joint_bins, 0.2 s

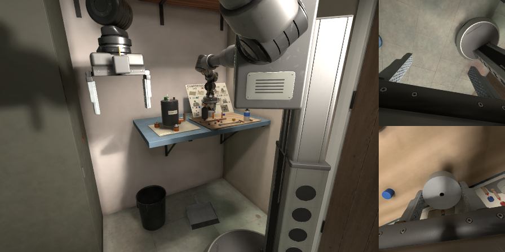R joints 87 44 115 64 68 8 -132, 305 -764 47, 0 0 -100, 92 39 0, 68. L joints 135 44 -125 133 -67 22 -53, 402 299 284, 0 0 -100, -73 -69 0, 110. Torso joints 795. Base. Camera 145 687 356, 22 -93 -28, -97 -22 -3

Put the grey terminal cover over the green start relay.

146 122 114 143 132 135 121 150 127 128 128 128 128 127 128 255 129 128 128 128
